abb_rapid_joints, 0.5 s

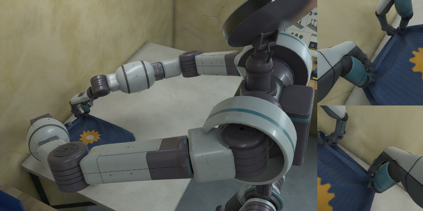R joints 66 30 -70 75 33 -55 48, 854 -119 868, 5 0 -100, 100 7 5, 3, tips 22 49 151, 30 71 153, 6 72 154. L joints 86 25 -104 60 92 -27 -6, 879 68 867, 5 -3 -100, -76 64 -5, 3, tips 24 -47 152, 30 -71 154, 6 -70 154. Torso joints 556. Base. Camera -29 789 1989, 33 -68 -66, -90 -43 -1
T_ROB_R: MoveAbsJ [66.1,29.5,-69.5,75.4,32.9,-55.0,47.9], vmax, fine, tool0;
T_ROB_R: g_MoveTo 2.6;
T_ROB_R: Set_thumb [21.5,48.5,151.2];
T_ROB_R: Set_index [29.7,71.0,153.4];
T_ROB_R: Set_middle [6.3,72.1,153.6];
T_ROB_L: MoveAbsJ [86.2,24.9,-103.9,60.2,92.4,-27.0,-5.8], vmax, fine, tool0;
T_ROB_L: g_MoveTo 2.9;
T_ROB_L: Set_thumb [24.0,-46.9,151.9];
T_ROB_L: Set_index [30.1,-70.6,154.3];
T_ROB_L: Set_middle [5.9,-69.8,153.8];
Set_torso [556.2];
Set_base [0.0,0.0,0.0];

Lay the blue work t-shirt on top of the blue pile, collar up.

T_ROB_R: MoveAbsJ [66.2,29.5,-69.5,75.3,32.3,-54.8,48.1], vmax, fine, tool0;
T_ROB_R: g_MoveTo 0.0;
T_ROB_R: Set_thumb [22.5,56.6,148.2];
T_ROB_R: Set_index [29.7,64.0,151.4];
T_ROB_R: Set_middle [6.4,68.5,152.0];
T_ROB_L: MoveAbsJ [86.7,24.6,-104.8,59.7,93.6,-26.2,-6.2], vmax, fine, tool0;
T_ROB_L: g_MoveTo 0.0;
T_ROB_L: Set_thumb [22.9,-57.9,148.9];
T_ROB_L: Set_index [29.1,-61.6,151.3];
T_ROB_L: Set_middle [5.9,-67.8,152.8];
Set_base [0.0,-0.1,0.0];
